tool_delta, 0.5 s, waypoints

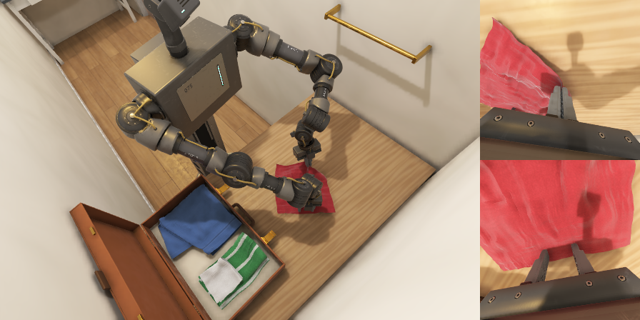R 134 1133 366, 0 99 -11, 100 0 -4, 44. L 166 1083 564, 13 97 -21, 94 -5 34, 2. Base. Camera 1927, -12 87 48, 99 14 0

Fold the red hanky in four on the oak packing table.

R500500503500500500501 L500513494500500505499 B500500500
